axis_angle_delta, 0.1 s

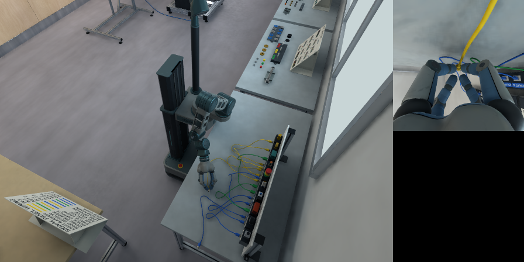R 321 -493 55, 45 -65 -60, 83 6 56, 15, tips 0 -19 157, 20 0 157, 0 15 155, -17 0 155. Base. Camera 497 -1027 1385, -25 54 -81, 91 41 -1

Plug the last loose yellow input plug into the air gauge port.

position: 1.1 -1.3 3.2; rotation: 0.00 0.00 1.00 4.8; gripper: 1.2; thumb: 0.0 0.4 -0.2; index: -0.5 0.0 -0.2; middle: 0.0 0.0 0.0; ring: 0.0 0.0 0.0
base: 0.0 0.0 0.0
